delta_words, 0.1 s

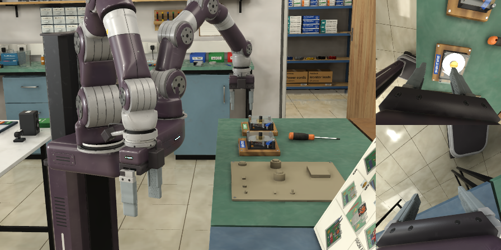R -101 390 966, 0 100 0, 41 0 91, 94. L 201 378 1884, 1 100 1, 99 -1 -12, 59. Base. Camera 529, 0 23 97, 100 2 0

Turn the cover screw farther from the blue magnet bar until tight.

R right 0 tipaway 0 L left 32 up 29 near 20 ccw 14
